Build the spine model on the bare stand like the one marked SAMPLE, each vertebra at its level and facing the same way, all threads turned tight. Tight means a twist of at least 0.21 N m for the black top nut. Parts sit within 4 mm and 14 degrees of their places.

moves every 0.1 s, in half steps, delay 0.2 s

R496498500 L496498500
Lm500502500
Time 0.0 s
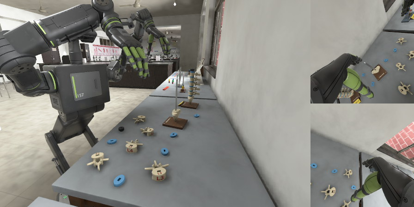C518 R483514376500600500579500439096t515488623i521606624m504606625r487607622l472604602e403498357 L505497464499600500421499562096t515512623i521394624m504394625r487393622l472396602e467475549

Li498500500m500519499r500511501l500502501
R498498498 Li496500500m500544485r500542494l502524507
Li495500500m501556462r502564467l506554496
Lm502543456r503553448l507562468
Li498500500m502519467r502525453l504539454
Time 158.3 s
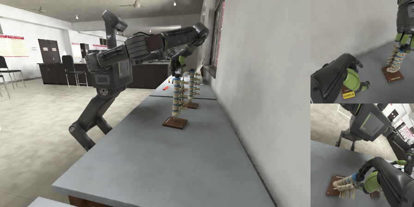C518 R533525451500600500429500571030t515524624i524569625m506569625r490540566l479539559e484492415 L539525504486591461406500534032t515486624i515421625m507456574r490460566l478460559e517500606

R498500502500504500500
R498500500500508500500i500496500m500495500
R498498498500514500500t500499500i500499500m501500500
R498498498500542500500t501507498i499496499m500497498r500500499l500500499
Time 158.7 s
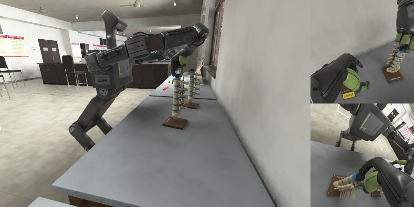C518 R533525451500600500430500571025t515527624i524568625m506566625r490540566l479539559e484492416 L539525504486591461406500534032t515486624i515421625m507456574r490460566l478460559e517500606

R498500498500578500500t502515496i499493498m500493497r500500497l500500497e454500440
R498498498500600500500t503519494i499490497m499491496
R496496498502608500500t503518495r500500497
R496496498502610498500r500500497l501501498e419488434
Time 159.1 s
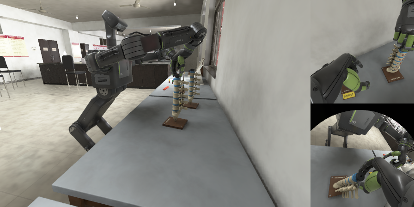C518 R533525451499600499455501590023t514528624i524567625m506565625r490540565l479539558e479492409 L539525504485591461406500534032t515486624i515421625m507456574r490460566l478460559e517500606

R496496500500610498500l501501498
R496496502502608500500r500500497l501501498
R496496502502600500500i498490497m500493498r500500497l500500498e439460478
R496498504502594500500
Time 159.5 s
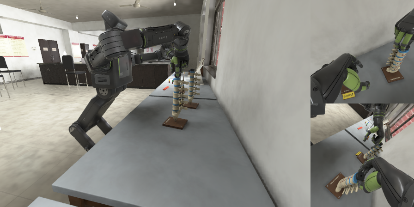C518 R533525450500600498533502594021t514529624i525566625m505564624r490540561l479540555e462490395 L539525503486591461406500534032t515486624i515421625m507456574r490460566l478460559e517500606

R496498504500592498500t505517495r500501498l500500498
R496498504500588498500e481446514
R497498506500588500500
R497498506500590500500t505518495r499501499l500501499
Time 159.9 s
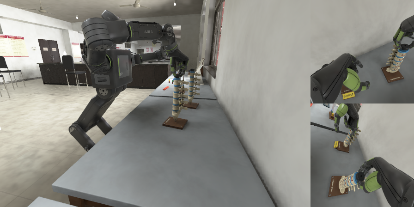C518 R532525450499600500587501550021t513529624i524566625m505564625r491540558l479540553e451481393 L539525503486591461406500534032t515486624i515421625m507456574r490460566l478460559e518500606

R497498506500594500500
R496500504500602500500e541438566
R496500504498606500500r500501499l500501499
R498500504498610500500
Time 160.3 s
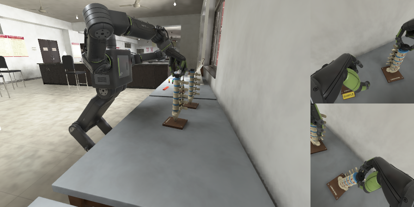C518 R532525450500600500599500486021t513529624i524566625m505564625r490541557l478541552e453470399 L539525503486591461406500534032t515486624i515421625m507456574r490460566l478460559e518500606

R500500504498610502500e564464594
R500500502498610502500
R500500502498610500500
R500500500498610500500e556504579
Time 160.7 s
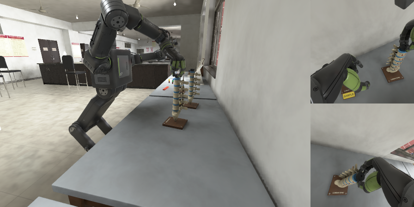C518 R532525450500600501560501420021t514529624i524566625m505564625r490542556l478542551e465460416 L539525503486591461406500534032t515486624i515421625m507456574r490460566l478460559e518500606

R500500500500590500500t506518494r500501499
R500500500500548500500
hold
hold
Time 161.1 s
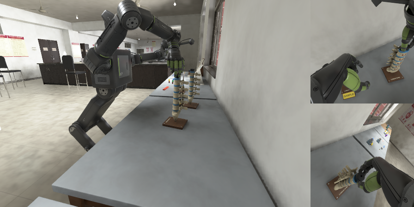C518 R532525451500600500489500401021t514529624i524566625m505564625r490542556l478542551e476459431 L539525504486591461406500534032t515486624i515421625m507456574r490460566l478460559e518500606

hold
R498498498
hold
hold
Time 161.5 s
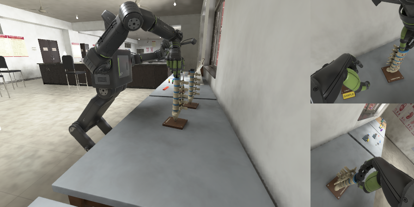C518 R532525451500600500483500401021t514529624i524566625m505564625r490543556l478542551e476460432 L539525504486591461406500534032t515486624i515421625m507456574r490460566l478460559e518500606

hold
R500500498500496500500t503512497i498493499m500496499
R500500498500486500500t501503500i500498500m500499500
R500500498500450500500t500498500i500501500m500502500
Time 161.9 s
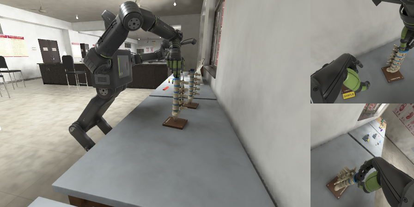C518 R532525451500600500483500401021t515529624i524567625m505563625r490543556l478542551e476460432 L539525504486591461406500534032t515486624i515421625m507456574r490460566l478460559e518500606

R500500498500412500500t500498500i500502500m500503500
R500500498500394500500e451496431
R498498498500390500500t500499500
R496496498500388500500i500499500
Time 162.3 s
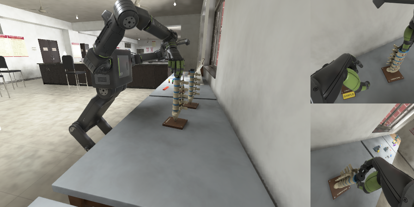C518 R532525451500600500527500404026t515527624i524569625m505566625r490543556l478542551e472459426 L539525504486591461406500534032t515486624i515421625m507456574r490460566l478460559e518500606

R496496500500390498500e439538412
R496498500500392498500
R498496500500392498500e448556425
R500496500500398500500m500499500
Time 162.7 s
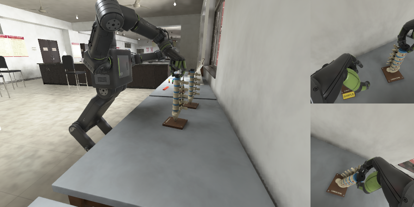C518 R532525451500600500589500454027t515526624i524568625m505567625r490543556l478542551e460463408 L539525503486591461406500534032t515486624i515421625m507456574r490460566l478460559e517500606

R500496500500404498500m500498499
R500498500500408498500
R500498500500410498500
R500498500500410498500
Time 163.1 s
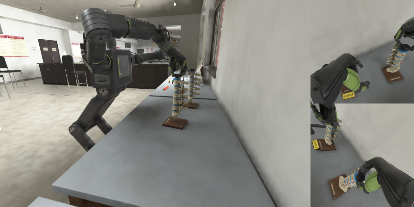C518 R532525451500600500597500526026t515526624i524568625m505567625r490543555l478542551e451475395 L539525503486591461406500534032t515486624i515421625m507456574r490460566l478460559e518500606

R500498500500408500500
R500498500498406500500m500501500
R500498502498398498500e561528528
R498498502500392498500
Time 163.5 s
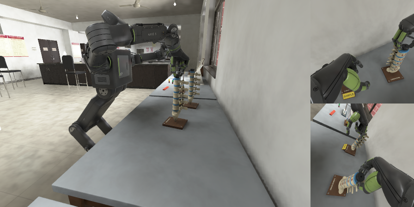C518 R532525450499600500560501580027t515525624i524568625m505566624r490543555l478542551e455486392 L539525503486591461406500534032t515486624i515421625m507456574r490460566l478460559e518500606

R498498502500390500500e580514558
R498500502500390500500
R498500502498390498500e581500580
R498500500498392498500i500499499
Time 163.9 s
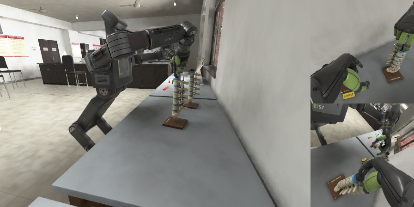C518 R533525450500600500486500599027t515525624i524568625m505567624r490543555l478542551e470491400 L539525503486591461406500534032t515486624i515421625m507456574r490460566l478460559e518500606

R496498500498424500500
R496498500498468500500
hold
hold
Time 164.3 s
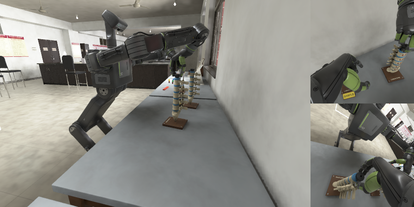C518 R533525451499600501430499571027t515525624i524568625m505567624r490543555l478542551e484492415 L539525504486591461406500534032t515486624i515421625m507456574r490460566l478460559e517500606

hold
hold
R498500500500502500500t500504501i500497501m501497501r500497511l501497509
R498500500500506500500i500502501
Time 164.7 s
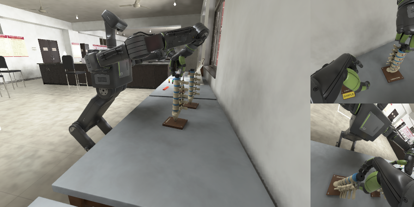C518 R533525451500600500429500571027t515526624i524568625m505567624r490543555l478542551e484492416 L539525503486591461406500534032t515486624i515421625m507456574r490460566l478460559e517500606

R498500498500512500500m501497501r500498509
R498500498500522500500t501504499i499498500m500499500
R498500498500554500500t501511497i499493499m500496498r500501498l500501498e468498459
R498498498500588500500t502515495i499491498m500493497r500500497l501500497
